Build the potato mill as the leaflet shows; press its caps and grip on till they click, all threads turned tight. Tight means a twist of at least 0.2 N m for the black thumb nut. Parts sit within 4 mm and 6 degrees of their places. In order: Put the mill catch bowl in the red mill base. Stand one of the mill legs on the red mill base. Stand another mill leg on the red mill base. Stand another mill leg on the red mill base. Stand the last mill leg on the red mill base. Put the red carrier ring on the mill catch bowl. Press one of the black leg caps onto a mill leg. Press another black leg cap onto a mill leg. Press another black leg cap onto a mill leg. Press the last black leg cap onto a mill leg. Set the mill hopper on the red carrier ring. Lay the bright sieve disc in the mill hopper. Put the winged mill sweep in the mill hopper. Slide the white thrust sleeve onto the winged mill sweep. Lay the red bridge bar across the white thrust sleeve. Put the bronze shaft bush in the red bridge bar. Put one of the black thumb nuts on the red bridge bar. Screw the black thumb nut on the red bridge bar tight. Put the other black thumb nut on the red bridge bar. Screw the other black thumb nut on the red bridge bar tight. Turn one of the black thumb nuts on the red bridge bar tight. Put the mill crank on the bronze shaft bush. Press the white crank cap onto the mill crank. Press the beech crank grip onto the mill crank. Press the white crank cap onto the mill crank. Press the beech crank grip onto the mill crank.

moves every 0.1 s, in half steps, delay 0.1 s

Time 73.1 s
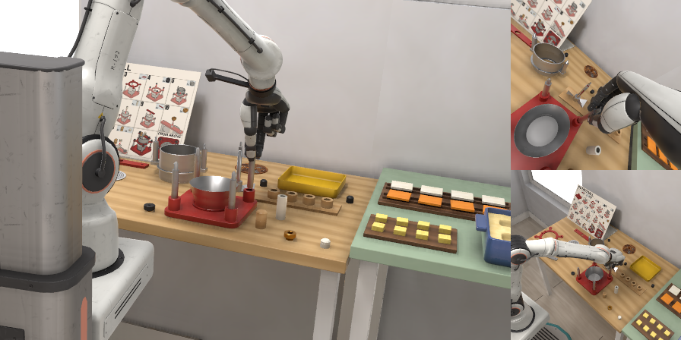C517 R509609646501600502515498599005t522552676i534578678m509579678r486561580l469560572e450500539

R500508500
R500508500
R499508497
R499508497
R499508497
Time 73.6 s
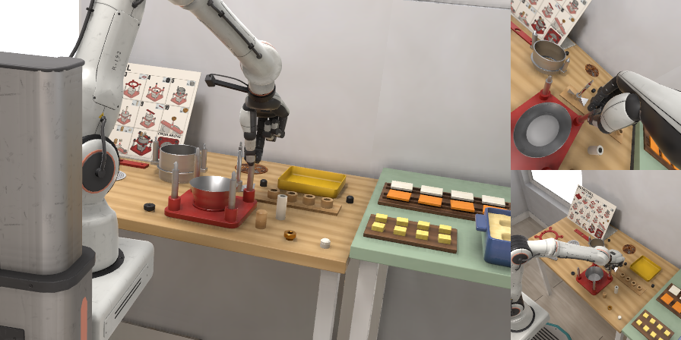C517 R509612646501600502515498599005t522552676i534578678m509579678r486561580l469560572e451501540

R498508499
R498508499
R499508497
R499510497
R499510497
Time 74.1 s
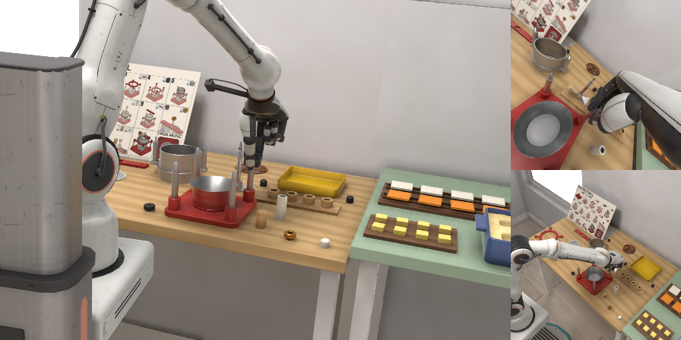C517 R509615646501600502515498599005t522552676i534578678m509580678r486561580l469560572e452501541

R499510497
R499508497
R498508499
R500506500
hold
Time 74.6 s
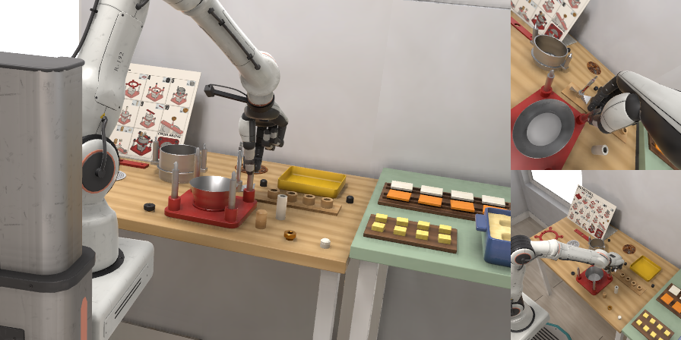C517 R508618646501600502515498599005t522553676i534578678m509579678r486561580l469560572e453502542

R499498497
Rt499509497m500494497
hold
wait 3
Rt499507498i500498499m500496498
Rt500502500i500499500m500498500
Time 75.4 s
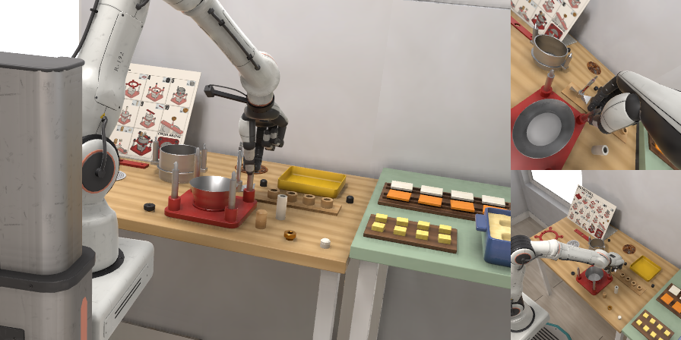C517 R509618646501600502515498599005t522552676i534578678m509579678r486561580l469560572e453502542

Rt500499500i500501500m500501500
Rt500499500i499501500m500501500
Rt500498500i499502500m500502500
Rt500498500i500502500m500502500
Rt500494500i500507500m500507500r500499502l500499502
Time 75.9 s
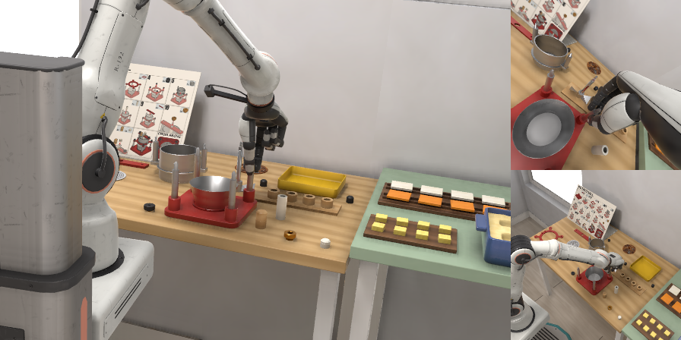C517 R509618646501600502515498599010t522550677i533580678m509582679r486561580l469560572e453502542

Rt500493500i500509500m500508500r500498506l500500504
Rt500496500r500498505l500498505
Ri500503500r500498509l501497508
hold
Rm500500499r500499506l501498504
